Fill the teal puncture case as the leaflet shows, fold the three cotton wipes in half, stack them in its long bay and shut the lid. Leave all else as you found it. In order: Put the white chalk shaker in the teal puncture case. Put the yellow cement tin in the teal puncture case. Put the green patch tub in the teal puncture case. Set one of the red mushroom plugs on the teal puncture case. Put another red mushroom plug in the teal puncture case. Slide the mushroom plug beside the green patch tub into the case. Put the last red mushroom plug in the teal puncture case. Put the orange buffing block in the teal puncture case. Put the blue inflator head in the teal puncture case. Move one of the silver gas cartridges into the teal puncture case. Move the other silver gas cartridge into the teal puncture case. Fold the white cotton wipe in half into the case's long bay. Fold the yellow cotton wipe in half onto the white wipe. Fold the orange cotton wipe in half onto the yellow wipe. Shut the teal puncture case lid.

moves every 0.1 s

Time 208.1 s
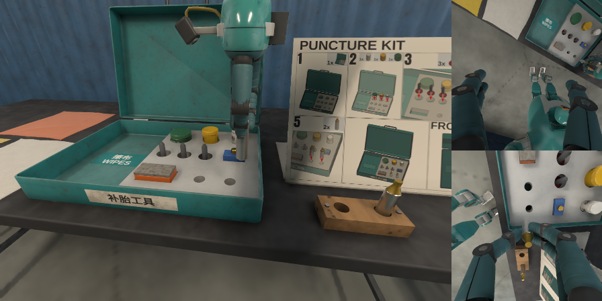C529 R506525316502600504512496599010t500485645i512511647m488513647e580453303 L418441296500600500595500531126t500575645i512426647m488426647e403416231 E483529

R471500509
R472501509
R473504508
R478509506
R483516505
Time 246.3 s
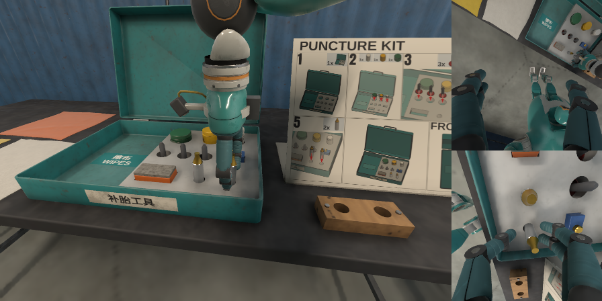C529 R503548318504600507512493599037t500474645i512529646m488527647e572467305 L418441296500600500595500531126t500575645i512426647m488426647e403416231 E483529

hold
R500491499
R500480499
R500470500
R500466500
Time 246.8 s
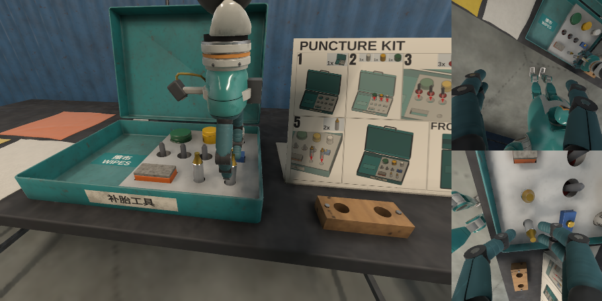C529 R503541317504600507512493599036t500473645i512526646m488526646e573463305 L418441296500600500595500531126t500575645i512426647m488426647e403416231 E483529

R500467500500499500500
R500472500500497500500t500495500i500504500m500505500
R499477501499492500500t500490500i500510500m500510500
R499483501499487499500
R499488501499485499500
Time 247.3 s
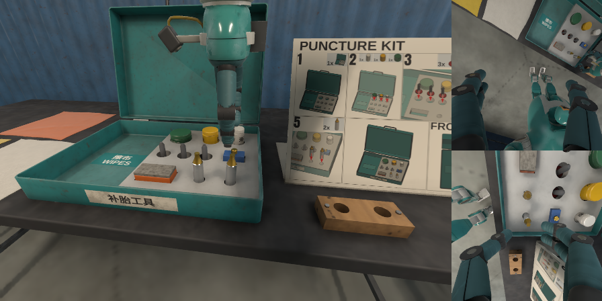C529 R503526318503600507501493600050t500466645i512533647m488533646e575457304 L418441296500600500595500531126t500575645i512426647m488426647e403416231 E483529

R499490501499485500500e500493499
R499491501500485500500
R499491501500485500500t500499500
R498491501499485500500
R498491501499485499500
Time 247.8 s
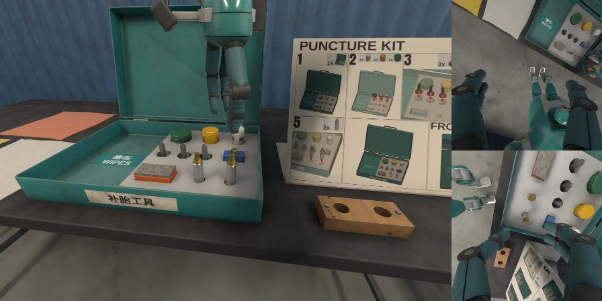C529 R502521318501600506472495596055t500463645i512536646m488535646e575454304 L418441296500600500595500531126t500575645i512426647m488426647e403416231 E483529

R499491501499485499500
R499491501499485500500
R499491501499485500500
R499491501500485500500
R498491501500485500500
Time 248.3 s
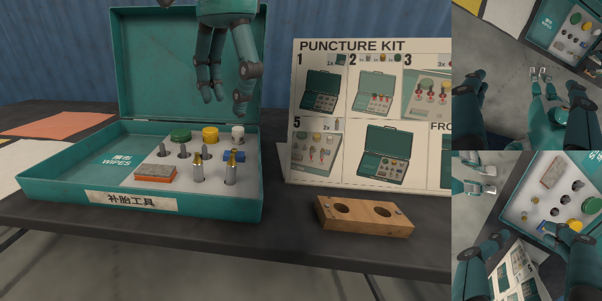C529 R502516319500600505446496584056t500463645i512536646m488535646e575453303 L418441296500600500595500531126t500575645i512426647m488426647e403416231 E483529

R498491501499485499500
R499491501499485499500
R499491501499485500500
R499491502500485500500e499494499
R499491501500485499500
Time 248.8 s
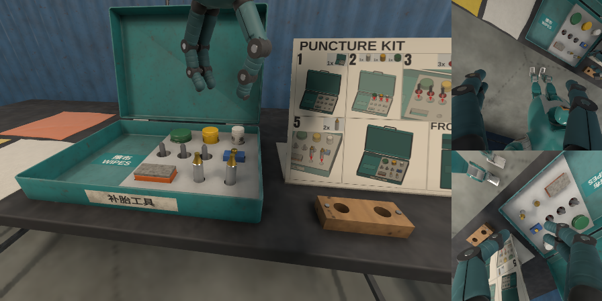C529 R501511319500600503424498565056t500463645i512536646m488535646e574451303 L418441296500600500595500531126t500575645i512426647m488426647e403416231 E483529

R499491501499485499500
R498491501499485500500
R498491501499485500500
R499491501499485500500
R499491501500485500500
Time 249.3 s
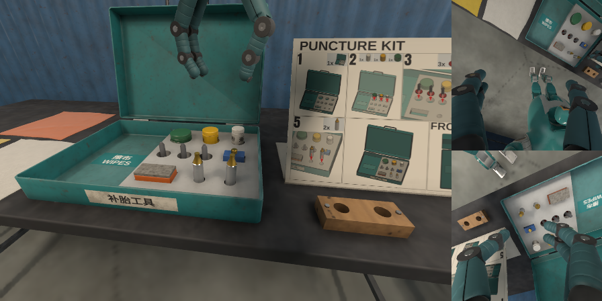C529 R500506320499600501409499541056t500463645i512536646m488535646e573450303 L418441296500600500595500531126t500575645i512426647m488426647e403416231 E483529

R498491501500485499500
R498491501499485499500
R498492501499485500500
R499493501500489500500
R500495501500493500500
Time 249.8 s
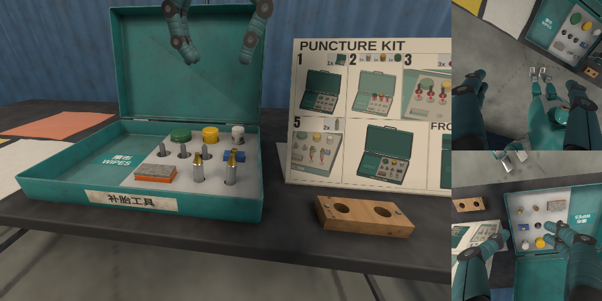C529 R499501320500600500401500516056t500463645i512536646m488535646e572449303 L418441296500600500595500531126t500575645i512426647m488426647e403416231 E483529

R500498500500496500500
hold
hold
hold
B501501500
B502503500
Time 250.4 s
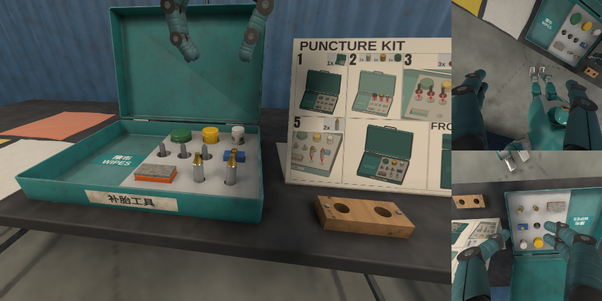C529 R499501320499600500401499512056t500463645i512536646m488535646e572449303 L418441296500600500595500531126t500575645i512426647m488426647e403416231 E483529

B504506500
B507509500
B510513501
B512516501
B514519501
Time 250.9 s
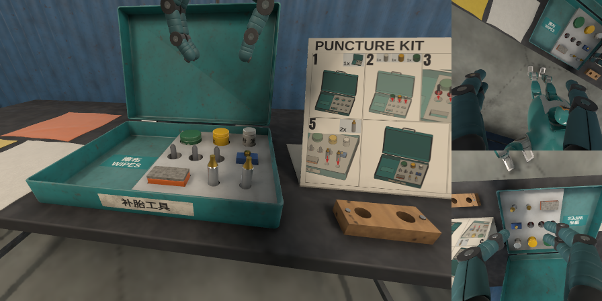C529 R499501320499600500401499512056t500463645i512536646m488535646e573449302 L418441296500600500595500531126t500575645i512426647m488426647e405416231 E483529

B516522500
B518525500
B520527501
B521529501
B523531501
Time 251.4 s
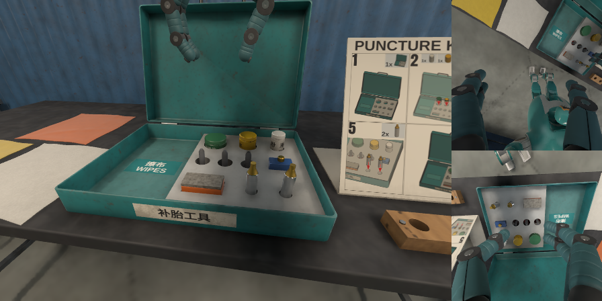C529 R499501320499600500401499512056t500463645i512536646m488535646e574449302 L418441296500600500595500531126t500575645i512426647m488426647e405416231 E483529

B524533501
B525535501
B526536501
B528537502
B528538502
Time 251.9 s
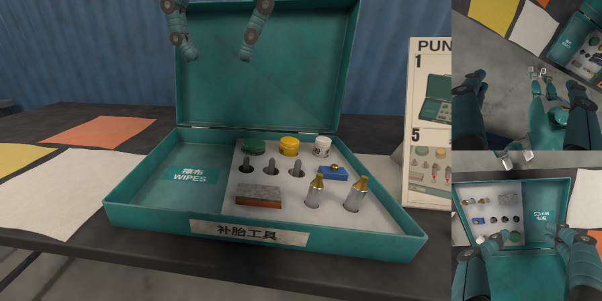C529 R499501320500600500401499512056t500463645i512536646m488535646e575449302 L418441296500600500595500531126t500575645i512426647m488426647e406416231 E483529

B528539501
B529539501
B529539501
B528538501
B528538501
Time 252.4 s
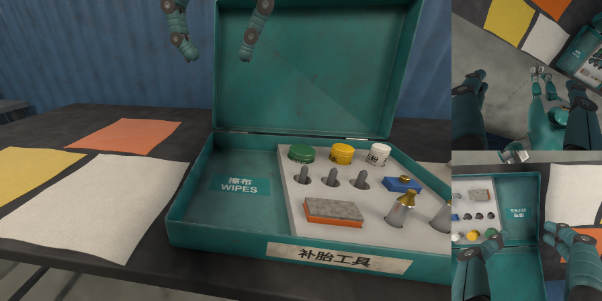C529 R499501320500600500401500512056t500463645i512536646m488535646e575449302 L418441296500600500595500531126t500575645i512426647m488426647e406416230 E483529

B527537501
B526536501
B526535502
B524533502
B523531501
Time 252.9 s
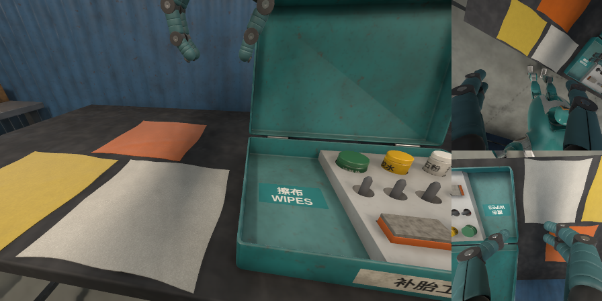C529 R499501320500600500401500512056t500463645i512536646m488535646e574448302 L418441296500600500595500531126t500575645i512426647m488426647e406416230 E483529

B521529500
B520527501
B518525501
B516522501
B514519500
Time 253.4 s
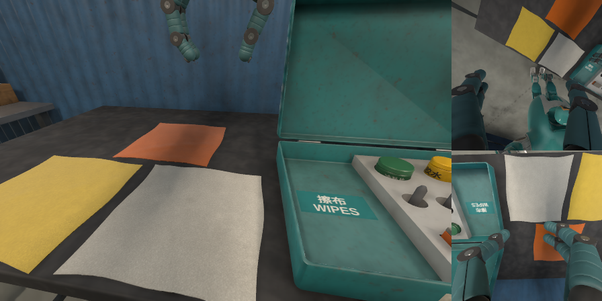C529 R499501320500600500401500512056t500463645i512536646m488535646e573448302 L418441296500600500595500531126t500575645i512426647m488426647e405416231 E483529

B512515500
B509512501
B507509501
B504506500
B502503500
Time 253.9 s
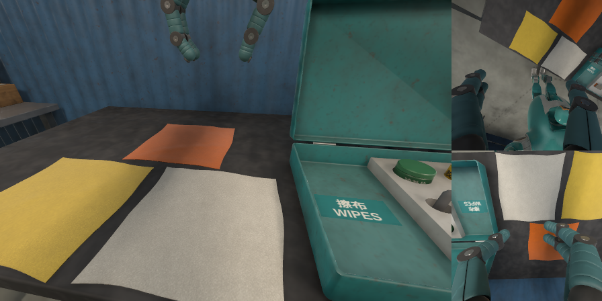C529 R499501320500600500401500512056t500463645i512536646m488535646e572448303 L418441296500600500595500531126t500575645i512426647m488426647e404416231 E483529

hold
hold
hold
hold
hold
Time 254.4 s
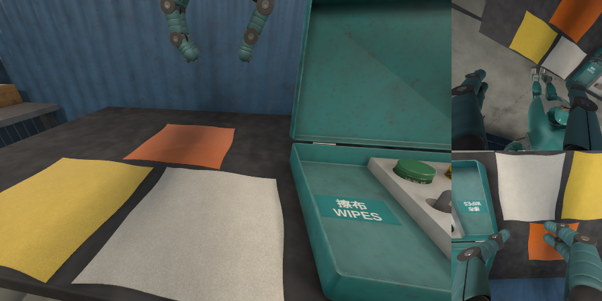C529 R499501320500600500401500512056t500463645i512536646m488535646e572449303 L418441296500600500595500531126t500575645i512426647m488426647e403416231 E483529

E512504
E535512
E559520
E567522
E552518
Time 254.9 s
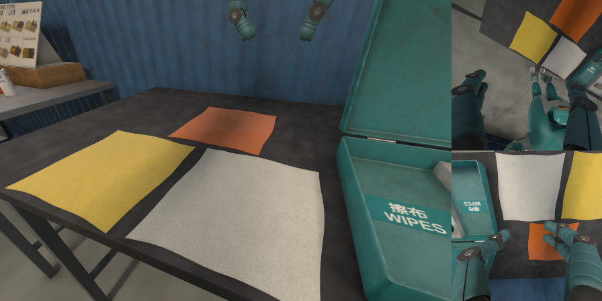C533 R521499319500600500406500535056t500463645i512536646m488535646e588447285 L436439314500600500600500508126t500575645i512426647m488426647e407415254 E496533

hold
hold
hold
hold
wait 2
R500501501t500502500i500499500m500499500 L503505500500496500500t500498500i500502500m500502500
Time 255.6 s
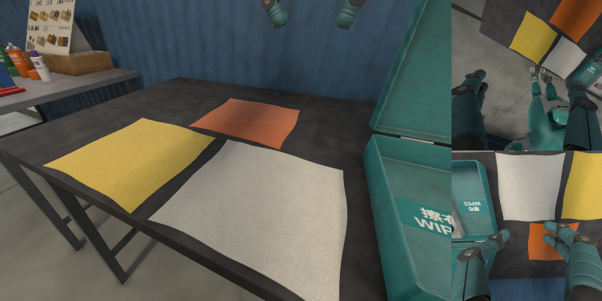C535 R527498318500600500409500541056t500463645i512536646m488535646e591446280 L442439318500600500600500502126t500575645i512426647m488426647e409414261 E500534

R500502501t500503500i500498500m500498500 L507510499500492500500t500490500i500510500m500510500e498499498
R500504502t500512498i500491499m500491499 L510516499500488500500t500488500i500512500m500512500e498497496
R501505502t500504500i500497500m500497500 L512519499500485500500t500489500i500511500m500511500e498498497
R501504502t500513497i500490498m500490498 L514520499500484500500t500492500i500511500m500511500
R501506502500501500500t500495501i500502501m500503501 L514522499500483500500t500494500i500511500m500511500
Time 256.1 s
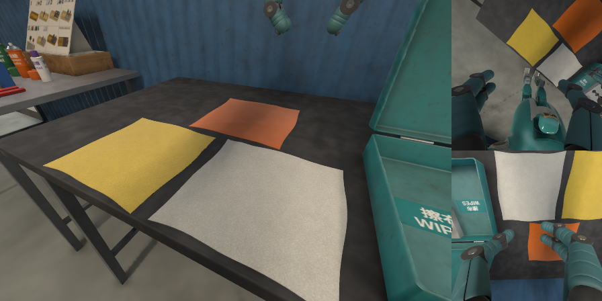C535 R527501319500600500409500541042t500471645i512530646m488530646e591447280 L448448318499600499597501524104t500561646i512440647m488440647e408414260 E500534

R501504503 L514520499500483499500t500494500i500511500m500511500
R501505503i500505501 L513521499500484499500t500494500i500511500m500511500
R500505503 L513521499500484500500t500493500i500511500m500511500
R500504503 L514521499500484500500t500493500i500511500m500511500
R501504502 L514521499500484500500t500492500i500511500m500511500
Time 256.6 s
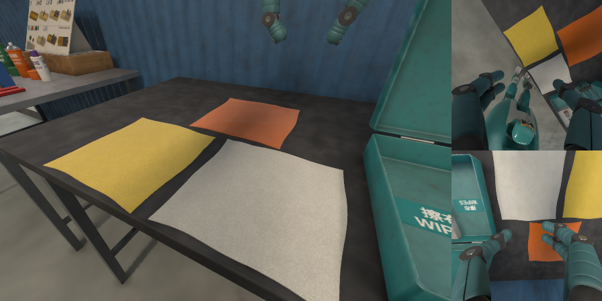C535 R528503320500600500409499542050t500466645i512533647m488533647e591449280 L455459317500600500585500553078t500552646i512457647m488457647e408415262 E500534

R501505502 L514522498500484500500t500491500i500510500m500510500
R500505503500501500500 L513521498500483500500t500491500i500505500m500505500
R500505503 L513521499500484500500t500491500i500504500m500504500
R501505502 L514521500500484500500t500491500
R501505502 L513521499500484499500t500496499i500506499m500506499
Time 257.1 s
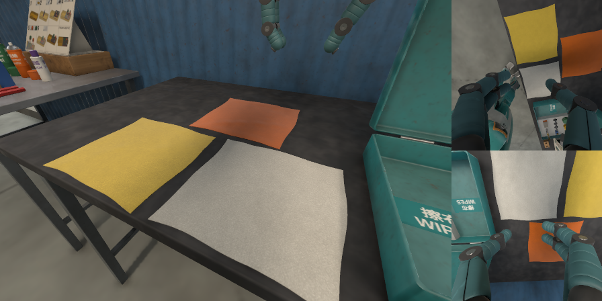C535 R528506322500600500410499543050t500466645i512533647m488533647e591450281 L463471317500600500564501576056t500539646i512466647m488466647e411417264 E500534

R501505503 L513521499500484499500t500482496i500515497m500515497
R500505502 L513521498500484500500t500495499i500503499m500503499
R500505502 L514520498500483500500t500500501i500496501m500496501
R501505503500501499500 L514519497500484500500
R501506503 L514518496500484500500t500504501
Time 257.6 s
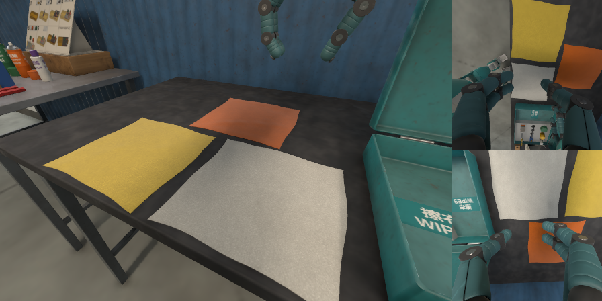C535 R528508323500600500410500543050t500466645i512533647m488533647e590452281 L470482315500600500538500592046t500533646i512469647m488469647e414418267 E500534

R501506502500500500500 L514518495500483500500i500498500m500498500
R501506502 L515517493500483500500
R501507503 L515515492500484500500
R500507503 L515515492500484500500
R500507502 L514514492500485500500
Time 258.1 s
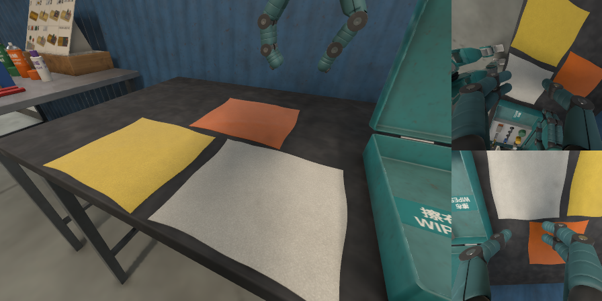C535 R529512324500600500410500543050t500466645i512533647m488533647e590454282 L478491312500600500508500600050t500534646i512467647m488467647e419419269 E500534

L509508495500491500500
hold
L500500500
R500500500
L501502500500499500500
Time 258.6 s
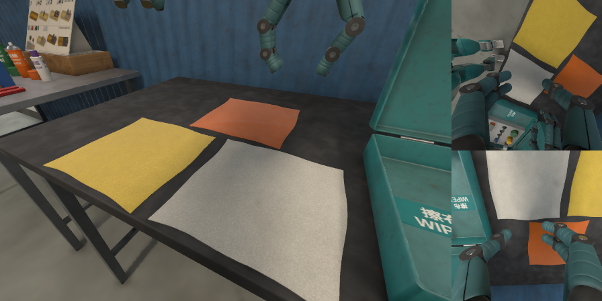C535 R529513324500600500410500543050t500466645i512533647m488533647e590454282 L481493311500600500499500600050t500534646i512467647m488467647e421419270 E500534

R501503502 L506507497500493500500
R501506503 L512512493500487500500
R501507502 L515515491500484500500
R501507502 L516515492500483499500
R500507503 L515515491500484500500
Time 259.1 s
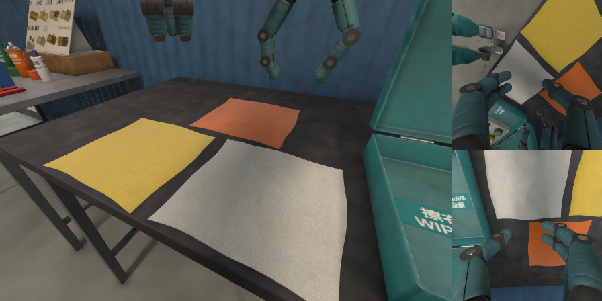C535 R529516326500600500410500543050t500466645i512533647m488533647e590456282 L488500307500600500474500596050t500534646i512467647m488467647e425419271 E500534

R500508503 L515515491500484500500
R500507502 L515515492500484500500
R501507502 L515515492500484500500
R501507503 L515515492500484500500
R501507503 L515515491500484500500e518498501
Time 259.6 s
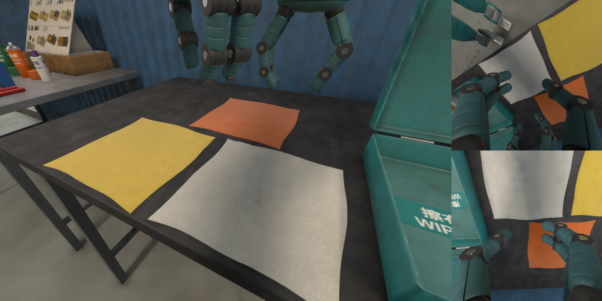C535 R529520327500600500410500543050t500466645i512533647m488533647e589458282 L496509302500600500446500584050t500534646i512467647m488467647e434419273 E500534

R501507502 L515515491500483499500e519498500
R501507502 L515515492500483499500
R501507503 L514515492500484500500
R500508502 L514516492500484500500
R500509502 L514517491500484500500
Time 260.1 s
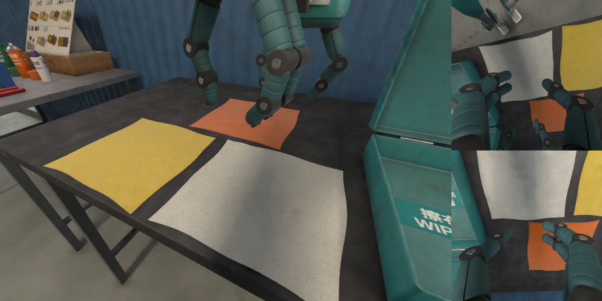C535 R530524328500600500410500543050t500466645i512533647m488533647e589460283 L504517298500600500422500563050t500534646i512467647m488467647e445419274 E500534

R500511501 L512519490500485500500
R499515500 L509523489500487500500
R499517500e499506501 L505526488500491500500
R498521499e499507501 L502529487500494500500
R498524497 L500531486500496499500
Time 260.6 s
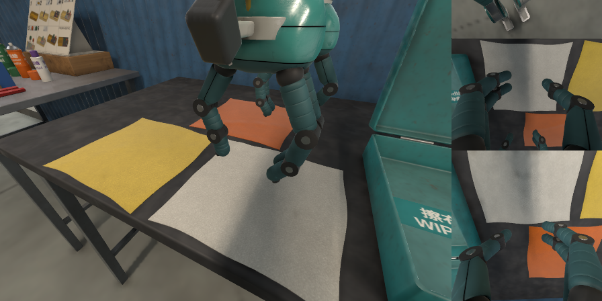C535 R529534328500600500410500543050t500466645i512533647m488533647e588464283 L507531291500600500412500547050t500534646i512467647m488467647e454422275 E500534

R498526496 L499533485500496499500
R498526497 L498533485500497500500
R498521498 L498526489500498500500
R499514499 L499517493500498500500
R499506499 L499508497
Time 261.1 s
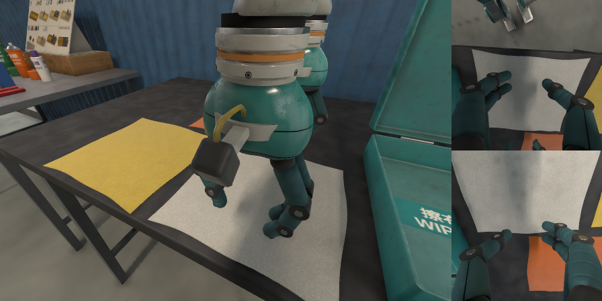C535 R528545327500600500410500543050t500466645i512533647m488533647e587470283 L507545285500600500410500543050t500534646i512467647m488467647e461427276 E500534

hold
hold
hold
R500503500 L500502500
R500505500500501500500 L500505500
R500508500 L499508500500501500500
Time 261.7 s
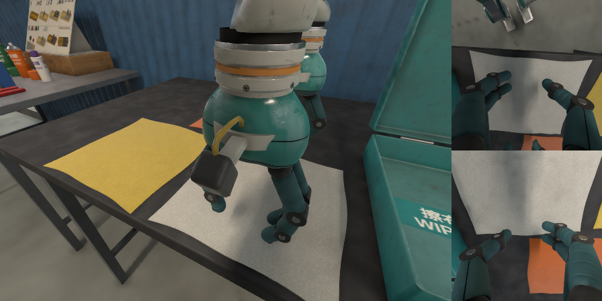C535 R528546327500600500410500544050t500466645i512533647m488533647e587471283 L507546285500600500410500543050t500534646i512467647m488467647e462428277 E500534

R500510500500501500500 L498508501
R500511500 L497509501500501500500
R500511500500502500500 L497509501500502500500
R500511500 L498510501
R500511500499501500500 L499510501501501500500
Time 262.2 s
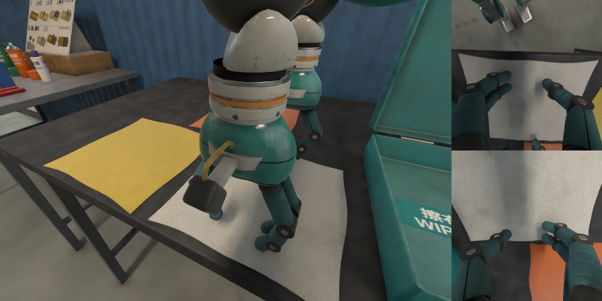C535 R528552326500600500411500546050t500466645i512533647m488533647e586475283 L505552286500600500411500545050t500534646i512467647m488467647e463431278 E500534

R500508500 L499507501
R500505499500501501500 L499504501500501500500
hold
R500501500
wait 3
R500501500 L499501500
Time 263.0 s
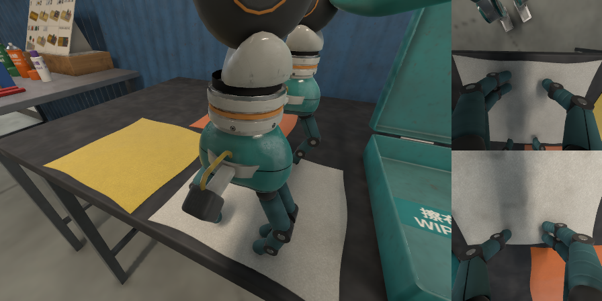C535 R528554326499600500412500547050t500466645i512533647m488533647e586476283 L505553286500600500411500546050t500534646i512467647m488467647e464433278 E500534

R500502500 L499502500
R500503500 L500502500
R500503500 L501502500
R500503500 L500503500
R500503500 L500503500
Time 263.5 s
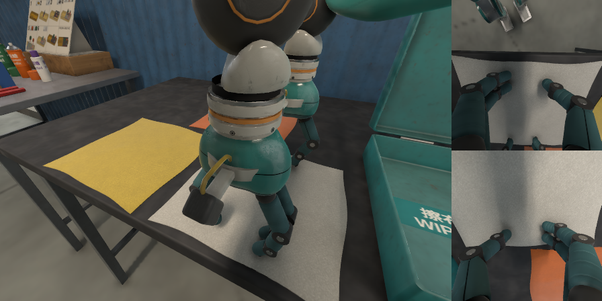C535 R528556326499600500411500547050t500466645i512533647m488533647e586477283 L505554286500600500411500546050t500534646i512467647m488467647e464434278 E500534

R500503500 L500502500
R500503500 L500502500
R500504500 L500503500
hold
R501504500 L500502500
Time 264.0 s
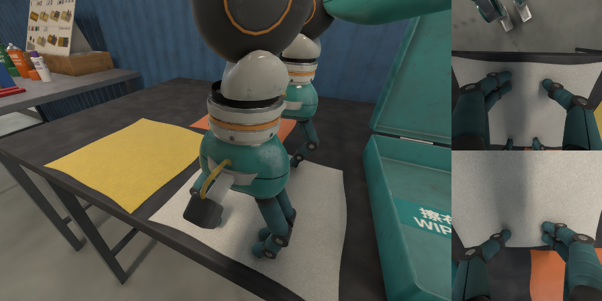C535 R528556326500600500411500547050t500465645i512533647m488532647e586478283 L505555286500600500411500546050t500535646i512468646m488468647e464434279 E500534

hold
Rm500501500 Lm500499500
hold
Rt500503500i500498500m500499500 Lm500499500
R501503500500500500500t500512498i500491499m500491499 Lt500489498i500508499m500508499
Rt500524493i500482496m500482496 Lt500478494i500516497m500517497
Rt500532488i500474493m500474493 Lt500469489i500523494m500523494
Rt500521492i500479494m500480494 Lt500478492i500521495m500519495
Rt500484506i500510503m500511503 Lt500514505i500492503m500490503
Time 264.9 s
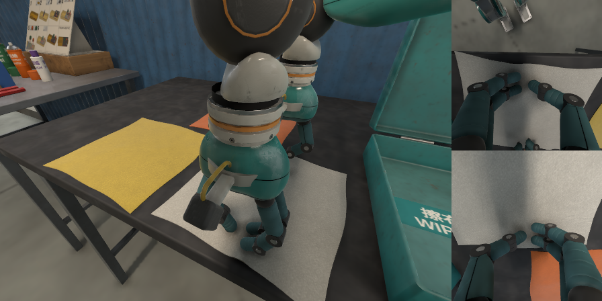C535 R528557326500600500411500547000t500494636i512512641m488511641e586478283 L505556286500600500411500546004t500508637i512486642m488488642e465435279 E500534

R500500500 L500500500
Ri500517505m500517505 Lt500521507i500485504
Rt500488503i500511503m500511503 Li500490502m500491502
Rt500490502i500508501m500507501 Lt500505501i500491501m500493501
Rt500489502i500508501 Lt500505501m500493501
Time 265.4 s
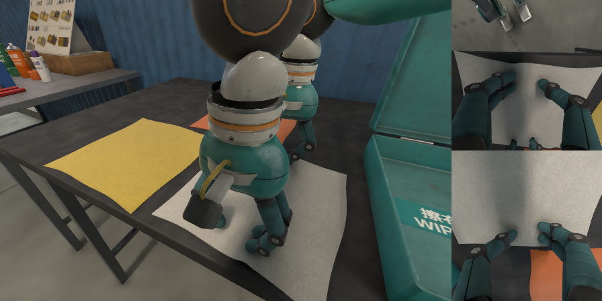C535 R528557327500600500411500546034t500475644i512526646m488526646e586478283 L505555286500600500411500546036t500528645i512475646m488475646e465434279 E500534

Rt500490502i500508501m500507501 Li500492502m500493501
Rt500490502i500507501 Lt500505501i500492502m500493501
Rt500490502m500505501 Lm500493501
Lt500505501
Ri500503501
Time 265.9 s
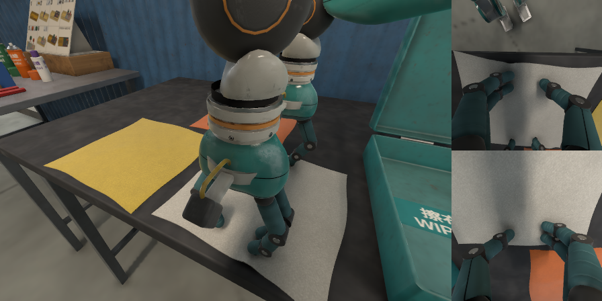C535 R528556327500600500411500546044t500471645i512532647m488531647e586478283 L505555286500600500411500546041t500530645i512472646m488470646e465434279 E500534

Rt500493502m500503501 Lt500503500i500494501
Rt500501501i500496500m500496500 Lt500497500i500501501m500504500
R502504499t500503500i500495500m500495500 Li500502500
Ri500494500 Lm500505500
Rt500501500i500498500m500499500 L500502500t500492498i500505499m500505499
Rt500513496i500489497m500490497 Lt500480493i500514496m500514496
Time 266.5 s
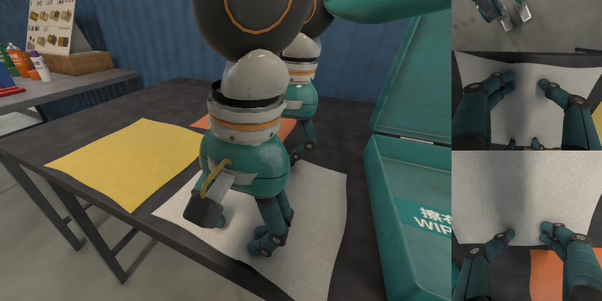C535 R528556327499600500411500546041t500472646i512531647m488529647e586478283 L505555286500600500411500546035t500526645i512474646m488474646e465434279 E500534

R501503499t500525491i500480494m500481494 Lt500470487i500524492m500522492
R501503499t500532485i500474491m500475491 Lt500474489i500523493m500521493
R501502500t500522490i500480494m500481494 L500501500t500514505i500490503m500492503
R500500500t500479508i500511505m500512505 L500500500t500523510
Rt500471511i500517506m500518506
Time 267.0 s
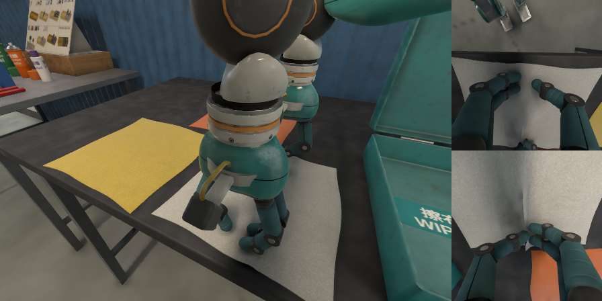C535 R528557326500600500411500547008t500489641i512515644m488514644e586478283 L505555286500600500411500546022t500520644i512481645m488480645e465434279 E500534

Rt500471510i500518506m500519506 Li500491503m500492502
Rt500489503i500510502m500510502 Lt500505501i500494502
Rt500494501i500503500m500503500 Lt500504501i500495502m500497501
Rt500495501 Lt500504501
Rt500498501i500499500m500499500 Lt500501501i500498502m500500501
Rt500503500i500495500m500496500 Lt500496501i500503501m500504501
